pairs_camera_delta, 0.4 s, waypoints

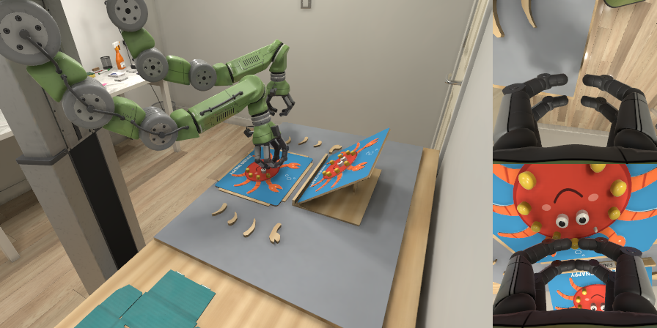R 96 8 982, 31 91 29, 65 -42 63, 7, tips 19 -11 130, 18 12 130, -18 6 130, -18 -6 130. L 135 -208 1280, 7 85 52, -93 -14 35, 19, tips 18 17 131, 18 -17 131, -18 -17 130, -18 17 130. Base. Camera 580, -6 -85 -53

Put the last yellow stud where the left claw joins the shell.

R: position x=+21 y=-11 z=+26 rotation rx=+0.5 ry=-3.1 rz=-2.1 grip=-7 thumb thumb_x=+0 thumb_y=+5 thumb_z=-3 index index_x=+0 index_y=-8 index_z=-4 middle middle_x=+0 middle_y=-9 middle_z=-5 ring ring_x=+0 ring_y=+9 ring_z=-5 | L: position x=+0 y=+0 z=-1 grip=-1 thumb thumb_x=+0 thumb_y=-1 thumb_z=+0 index index_x=+0 index_y=+0 index_z=+0 middle middle_x=+0 middle_y=+0 middle_z=+0 ring ring_x=+0 ring_y=-1 ring_z=+0
